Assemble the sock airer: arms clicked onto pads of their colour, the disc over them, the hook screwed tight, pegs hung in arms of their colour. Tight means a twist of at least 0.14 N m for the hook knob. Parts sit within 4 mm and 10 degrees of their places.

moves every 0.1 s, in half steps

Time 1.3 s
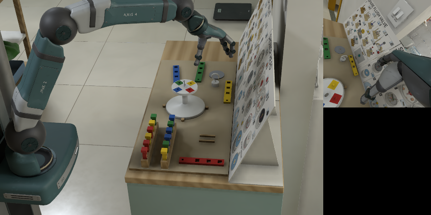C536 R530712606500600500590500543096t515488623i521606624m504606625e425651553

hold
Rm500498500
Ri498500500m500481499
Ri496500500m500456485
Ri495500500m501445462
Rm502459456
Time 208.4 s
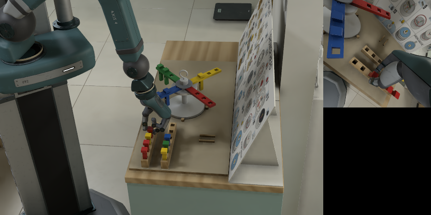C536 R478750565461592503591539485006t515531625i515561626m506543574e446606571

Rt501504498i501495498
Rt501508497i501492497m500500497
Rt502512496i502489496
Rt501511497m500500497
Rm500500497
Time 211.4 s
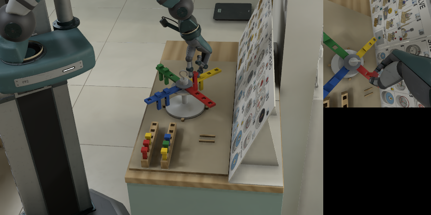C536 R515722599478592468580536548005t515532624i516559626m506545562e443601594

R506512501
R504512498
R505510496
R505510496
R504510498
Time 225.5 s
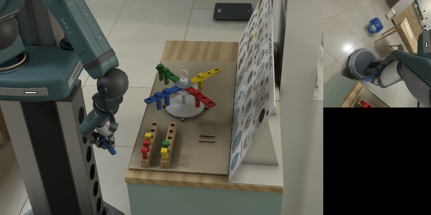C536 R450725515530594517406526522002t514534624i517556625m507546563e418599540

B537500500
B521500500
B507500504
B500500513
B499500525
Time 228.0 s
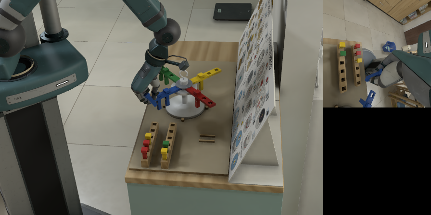C536 R479724570512594532414526456002t514534624i517556625m507546563e439599568

R496502526496498514500
R494504555490496531500
R492508589481494547500
R489512606473490556500
R489512594472488549500
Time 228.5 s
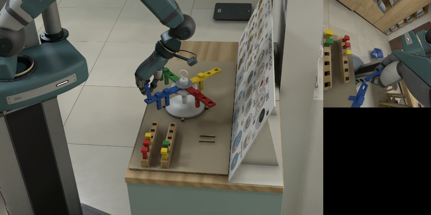C536 R476726586481596519413493451002t514534624i517556625m507545563e449612581

R492510567478490536500
R495506535489494519500
hold
R499500497500500500500t502510497
hold
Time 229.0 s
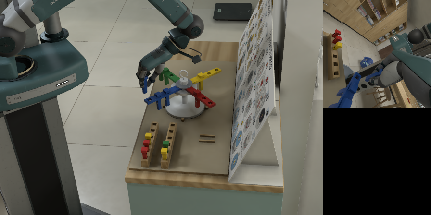C536 R474727596465593508419474448002t514534624i517556625m507545563e454622590

R502500497
R511502490501504498500
R519504481502506497500
R524506477503508495500
R522506479503508495500
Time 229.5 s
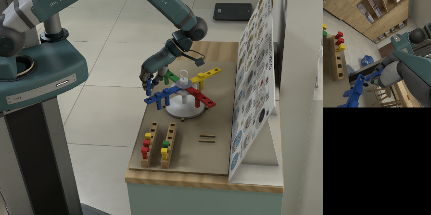C536 R478728592467594510416476451002t515534624i517556625m507545563e455623587

R510508487
R498510496
R495508501
hold
hold
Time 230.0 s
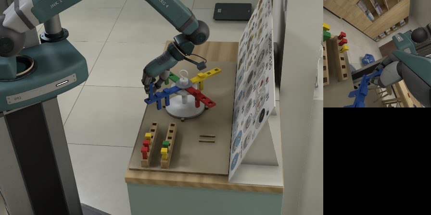C536 R479730591469594511415477453002t515534624i517556625m507545563e456624586

hold
R496502502500500500500
R493506503500498500500
R492506505
R493506503
R495506501
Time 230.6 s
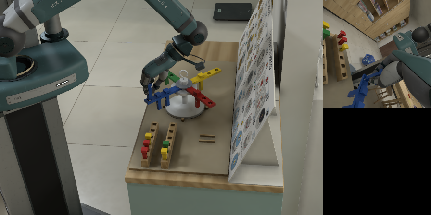C536 R478731591469594511415477452002t515534624i517556625m507545563e456624587

R496506500
R498506499
R501506498
hold
hold
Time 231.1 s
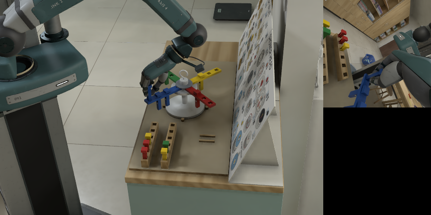C536 R477733591469594511415477452002t515534624i517556625m507545563e457625587

R500500500
hold
hold
R500504500
R500510500
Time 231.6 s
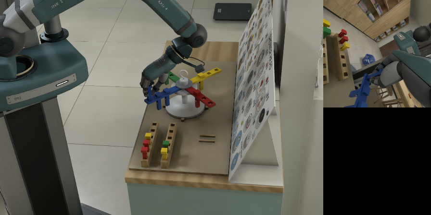C536 R477733591469594511415477452002t515534624i517556625m507545563e457625587

R500512500
R500510500
R500506500
hold
hold
hold
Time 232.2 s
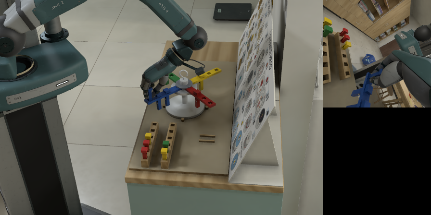C536 R478735591469594511415477452002t515534624i517556625m507545563e457627587

Rt501505499i500496499
Rt500501500i500499500
Rt500498500i500502500
Rt500497500i500503500
hold
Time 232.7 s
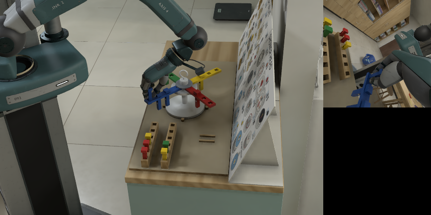C536 R478735591469594511415477452006t514531625i517559626m507545563e457627587

hold
Rt500501500i499502500m500500502
Rm500501503
Rm500499506
Rt501501500m500496506
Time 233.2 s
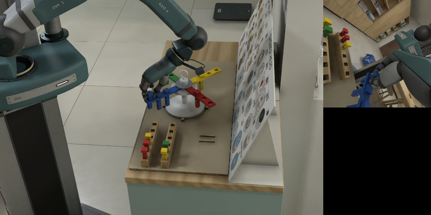C536 R478735591469594511415477452006t514532625i516561626m507545568e457627587

Rm500497505
Rm499500505
hold
Rm500501502
Rm500500501
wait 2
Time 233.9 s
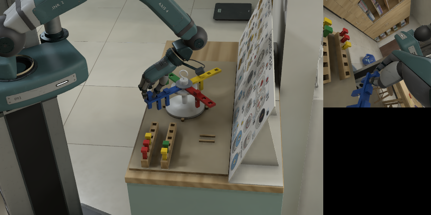C536 R478735591469594511415477452005t515532625i516561626m506543574e457627587

R497494501t500493500i499507500
R498490499
R500492500
R500494500
hold
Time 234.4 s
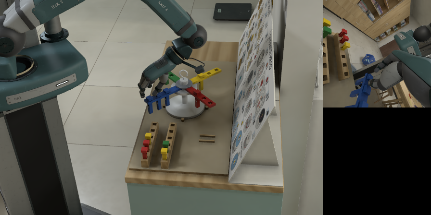C536 R477734591469594511415477452015t515525625i515568626m506543574e457626587

hold
hold
R500496500
R500486500
R500478500
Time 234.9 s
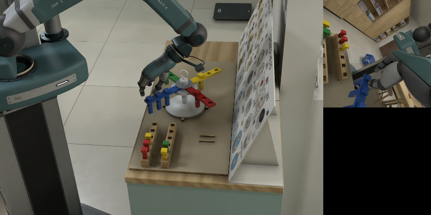C536 R477732591469594511415477452015t515525625i515568626m506543574e456625587

R498484499
hold
R500500500
hold
R500500500503498499500
R499502490515494495500
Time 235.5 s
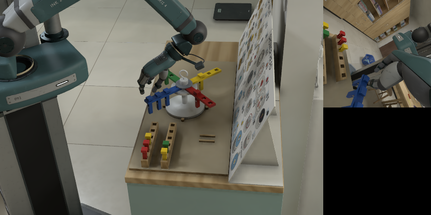C536 R477730591469594511416478451015t515525625i515568626m506543574e456623586

R498504480530486490500
R497508467549472485500
R498512457562460479500
R499514452565450474500
R499516452562442468500
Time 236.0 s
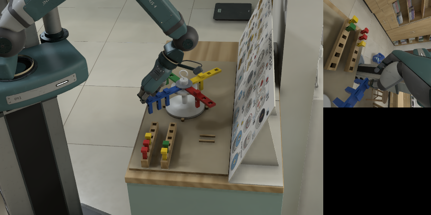C536 R477733583474586545433518428015t515525625i515568626m506543574e451613576

R498516454555436463500
R498514457549432462500
R501514461541426460500
R501514463532420459500
R503512464523416458500
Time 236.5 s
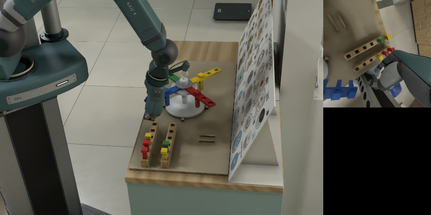C536 R477737571465572560500564423015t515525625i515568626m506543574e445605564

R502510466516414458500
R501510468507410458500
R500510469499408460500
R500510469492410463500
R498514473488418467500
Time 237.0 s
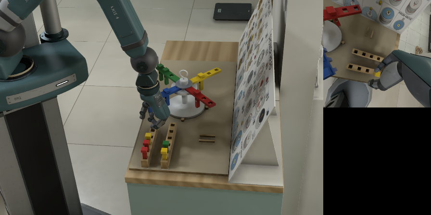C536 R477740561455584529575554460015t515525625i515568626m506543574e440601560

R496524479486436473500
R498532485490458482500
R498538492494480491500
R499538497
R500524500
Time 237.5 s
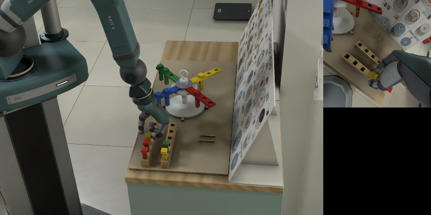C536 R477749557461592507591539485015t515525625i515568626m506543574e444605558

R500508500500500500500
hold
hold
Rt500507500i500494500
hold
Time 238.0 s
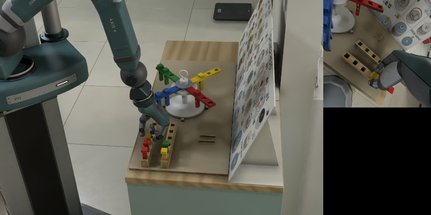C536 R477750557461592507591539485011t515528625i515566626m506543574e445606558

Ri500493500
Rt500506500i501493500
Rt500505500i501493500
Rt500504499i501495499
Rt501508497i501492497m500500498
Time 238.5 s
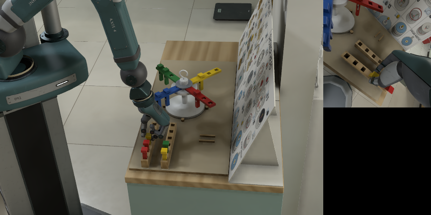C536 R477750557461592507591539485005t515532625i516560627m506543574e445606558

Rt501512495i502489495m500500497
Rt501511496m500500497
Rm500500497
Rm500500497
Rm500500497
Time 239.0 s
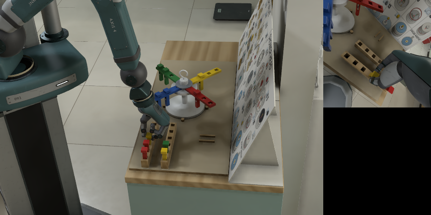C536 R477750557461592507591539485004t515533624i516560625m506544569e445606558

R498486499
R498462499m500500497
R499430502
R501402503
R512392515500494500500m500500497
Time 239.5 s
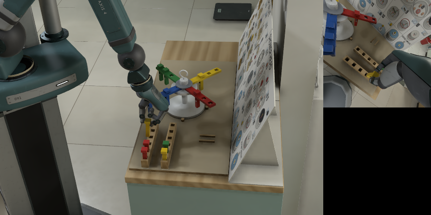C536 R477733558462592507591539486004t515533624i516560625m506544566e435596560

R531398538499484502500
R554422566497474501500
R574458594498464499500i501490497m500501499
R586486612498462499500
R591498616497462498500
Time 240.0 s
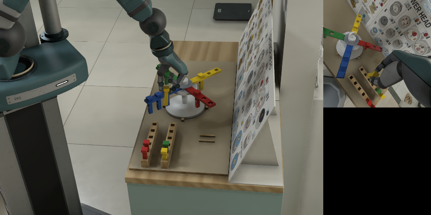C536 R495719578462592494592538511004t515533624i516560625m507545563e429592569

R591500616498464496500
R588502617499466495500
R588502617499470495500
R590502618499472495500
R586502612499474495500
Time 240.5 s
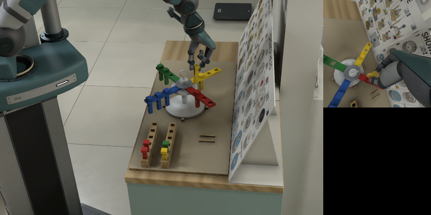C536 R519719607469593482586536537004t515533624i516560625m507545563e443604583

R579504605499476495500
R564508584500482496500
R543514557499488497500
R523514531
R508508514501498498500
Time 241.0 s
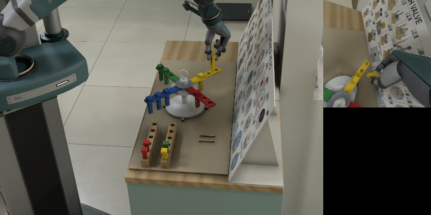C536 R531721623472593477581535546004t515533624i516560625m507545563e451618592

hold
hold
R498500499501500498500
hold
hold
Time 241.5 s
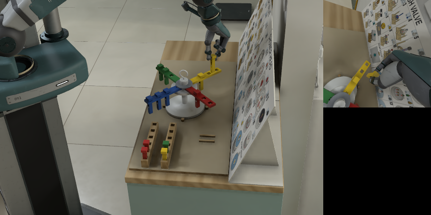C536 R531721623474594478581534547004t515533624i516560625m507545563e451618592

R491500511501496498500
R480502521501494494500
R475502525501492494500
R478504521501492494500
R489508514
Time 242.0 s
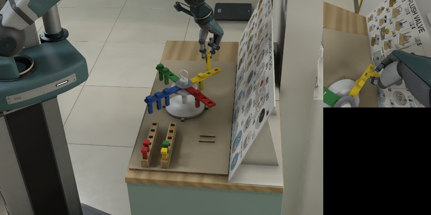C536 R527722628479595477580530552004t515533624i516560625m507545563e448615594

R500512504
R505512499
R505512496500502500500
R504510498
R503510499
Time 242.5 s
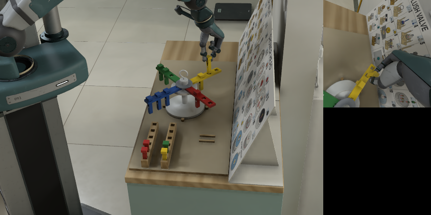C536 R528725628479595478580530551004t515533624i516560625m507545563e449617594

R501512498
R499516497
R499524497
R501532498
R501536498
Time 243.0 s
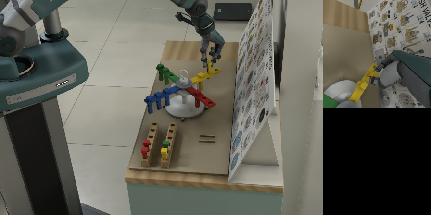C536 R528732628479595477580530551004t515533624i516560625m507545563e451620595

R501534498
R500520500
R498508499
hold
hold
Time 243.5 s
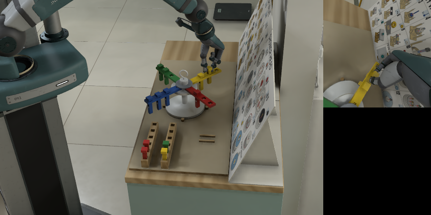C536 R528736628479595477580530551004t515533624i516560625m507545563e453623595

Rt501507498i501492497
Rt500502499i500497499
Rt500499500i500501500
Rt500497500i500503500
Rt500495500i500505500
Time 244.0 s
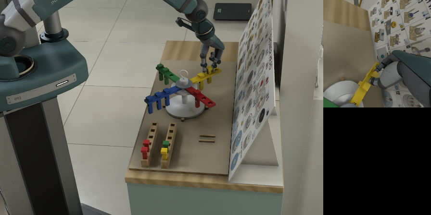C536 R528736628479595477580530551008t515531624i516562625m507545563e453623595

Rt500493500i499508500m500498503
Rt500495500m500497505
R500500500i499506500m500499507
Ri500505500
Rm500500504
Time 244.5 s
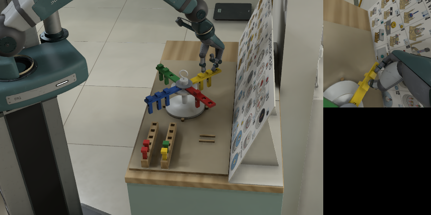C536 R528735628479595477581530551015t515525624i515568625m507543570e453623595

R500498500m500500502
R500488500i500503501m500500502
R498474496500502500500m500500502
R489464479499504502500i500498500m500500502
R480464455501508503500i500497500m500501502
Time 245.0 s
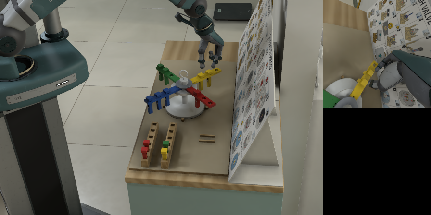C536 R527730625478595478581530550017t515525624i515571625m507543573e451619594

R465474423501516503500i500497500
R453486394500522504500
R446494378501526505500
R445498372501528505500
R443500371500530507500
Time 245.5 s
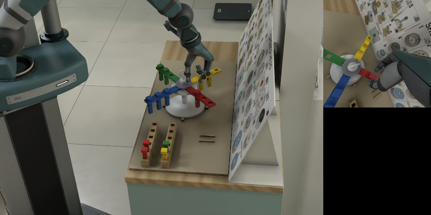C536 R513727596471594485589533531016t515525624i515569626m507543574e444606581

R442500368500532507500
R443500367501534505500
R443500367501536505500
R441502366501536505500
R443508367501538505500
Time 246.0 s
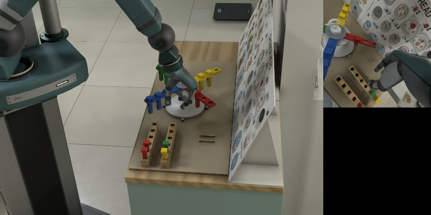C536 R498727563464593497593537501016t515525624i515569626m507543574e437598565

R450530383501534505500
R461554403502528504500
R477578439501516503500
R490588470500506500500
R497576489
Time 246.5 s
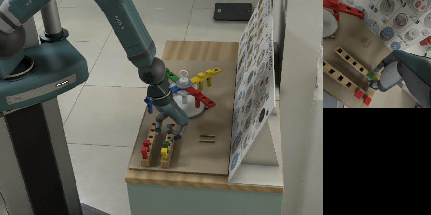C536 R491744547461592504591539486016t515525624i515569626m507543574e444605554

R500552496500500500500
R498526499
R498508499
hold
hold
Rt500503501i500495500
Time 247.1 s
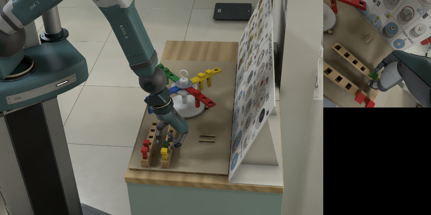C536 R490749547461592504591539486016t515525624i515569626m507543574e448610553

hold
Rt500504500i500494500
Rt500506500i500494500
Ri500494500
Rt500505500i501494500
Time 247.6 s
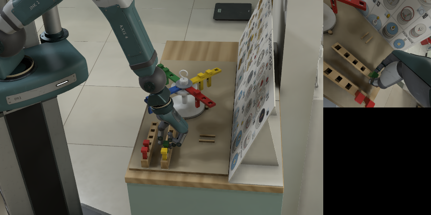C536 R491749547461592504591539486007t515530625i515561626m507544574e448610553

Rt501503499i501496499
Rt500506498i501493497m500500497
Rt501510497i502490496
Rt501510497m500500497
R500488500t501511497i502489497m500500497
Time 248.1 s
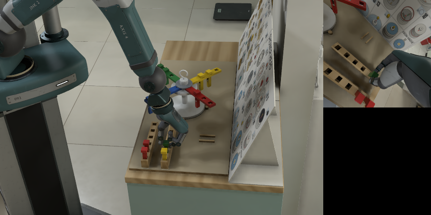C536 R491749547461592504591539486005t515532624i516559625m507544571e448610553

R500466500m500500497
R497438501m500500497
R497412501m500500497
R500398512500496500500
R501396536500490500500m500500497
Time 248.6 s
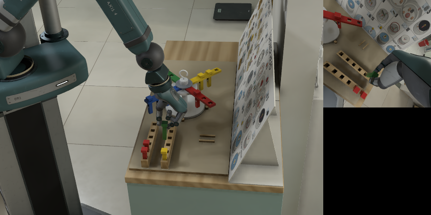C536 R490729548462592503592538487005t515532624i517559626m507544567e437598556

R500416568500482500500
R500448603498472499500m500500497
R500478627499464497500
R502494639499462497500
R499500643499462497500m500501499
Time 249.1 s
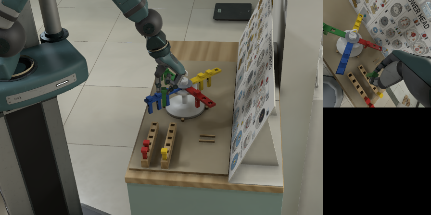C536 R491719577465593492592536514005t515532624i517559626m507544564e428591568

R499500643499462497500
R498500644500462496500
R497502646500464496500
R497502639502466497500
R497504627501470498500
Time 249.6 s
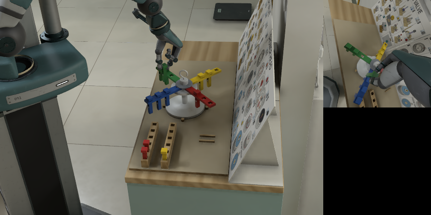C536 R491719611472594481584534543005t515532624i517559626m507545563e428593583

R496508603501478498500
R497514571502486497500
R497514540501492498500
hold
hold
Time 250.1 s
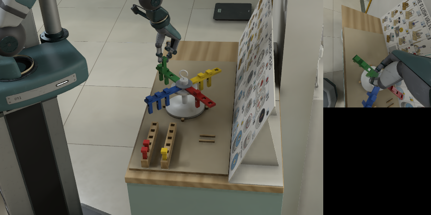C536 R491721624474594478579533551005t515532624i517559626m507545563e430596591

R499500502501500498500t502511497
R499500502
hold
R504500505
R513502510
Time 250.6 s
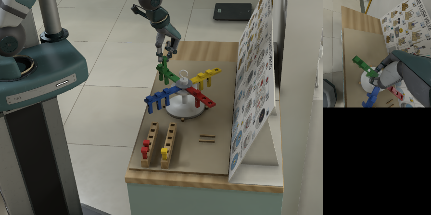C536 R491721625475595479579532552005t516532624i517559626m507545563e430596591

R518502516501500498500
R519502519502502497500
R515504514
R510510504
R507512500
